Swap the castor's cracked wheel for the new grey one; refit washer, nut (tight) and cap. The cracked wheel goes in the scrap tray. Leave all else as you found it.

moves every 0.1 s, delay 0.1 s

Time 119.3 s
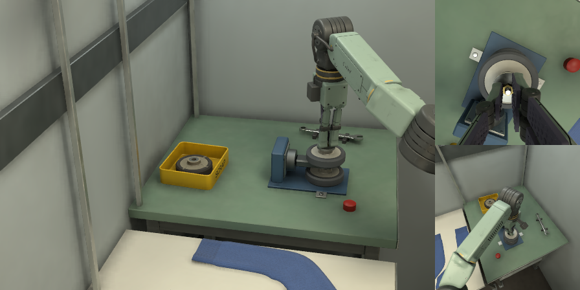C527 R557662578500600501520501402011e589623496

hold
hold
hold
hold
R500500500500496500500
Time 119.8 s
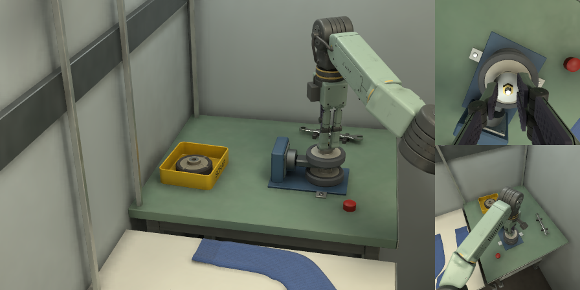C527 R557662578500600501519501402024e589623496

R500499500500479500500
R500498500500461500500
R500498500500451500500
R500498500500448500500
R500498500500448500500
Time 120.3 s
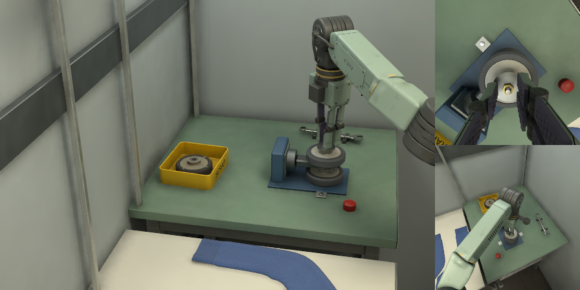C527 R558662578500600501568500427024e592617496

R500497500500452500508
R500490500500468500500
R500483501500485500500e501494504
R501484508500489500500e495502509
R503491516500485500500e493500514
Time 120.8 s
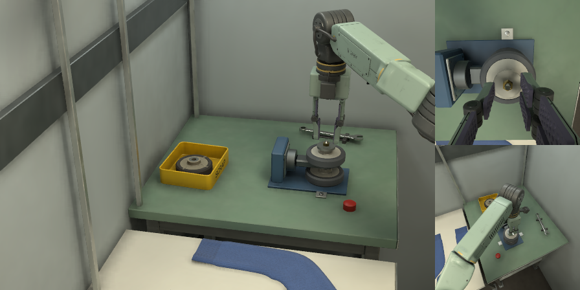C527 R558656578500600500597500477032e593612498

R505497522500482500500
R506499525500481500500
R506500526500481500500e493499521
R506500527500481500500e490505522
R506500526500481500500e491504522
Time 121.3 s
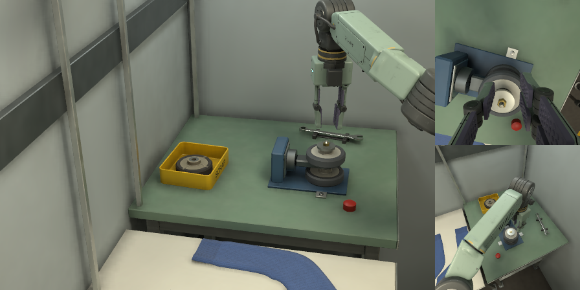C527 R560655590500600500600500510032e589611508

R506500526500481500500
R506500526500481500500e494500522
R505500527500481500500e492506523
R505500526501481500500e494504523
R506500527501481501500e498497523
